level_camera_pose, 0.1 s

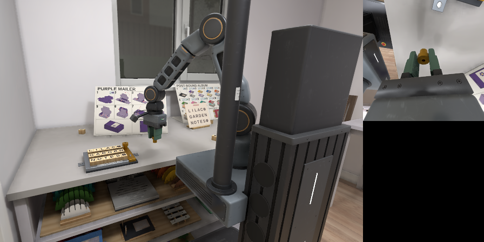R -109 296 841, 0 100 0, -77 0 63, 25. Base. Camera 1119, 1 26 97, 100 -3 0
R473574460500600500423500563025 B500500500

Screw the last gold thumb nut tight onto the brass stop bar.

R470572458500600500412500548017
